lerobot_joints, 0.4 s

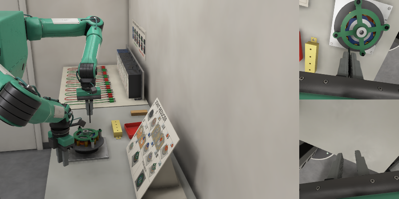R joints 81 54 -124 131 56 -64 43, 348 -239 120, -1 0 -100, 70 -72 -1, 26. L joints 88 32 -116 122 -106 68 15, 421 102 180, -1 0 -100, -98 -19 1, 5. Torso joints 812. Base. Camera 609 -1414 843, 6 93 -37, 100 -6 1
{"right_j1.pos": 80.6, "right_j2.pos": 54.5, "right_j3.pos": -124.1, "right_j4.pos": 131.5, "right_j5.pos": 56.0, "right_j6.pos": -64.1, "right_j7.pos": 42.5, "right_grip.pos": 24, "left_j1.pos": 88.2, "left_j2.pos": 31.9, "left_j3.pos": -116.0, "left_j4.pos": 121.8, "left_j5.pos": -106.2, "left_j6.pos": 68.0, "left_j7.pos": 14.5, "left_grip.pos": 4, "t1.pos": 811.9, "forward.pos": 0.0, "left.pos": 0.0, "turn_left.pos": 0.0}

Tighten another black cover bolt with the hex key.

{"right_j1.pos": 80.6, "right_j2.pos": 54.5, "right_j3.pos": -124.1, "right_j4.pos": 131.4, "right_j5.pos": 55.9, "right_j6.pos": -64.0, "right_j7.pos": 42.5, "right_grip.pos": 24, "left_j1.pos": 83.6, "left_j2.pos": 34.0, "left_j3.pos": -111.5, "left_j4.pos": 124.5, "left_j5.pos": -109.1, "left_j6.pos": 72.7, "left_j7.pos": 66.5, "left_grip.pos": 0, "t1.pos": 812.6, "forward.pos": 0.0, "left.pos": 0.0, "turn_left.pos": 0.0}
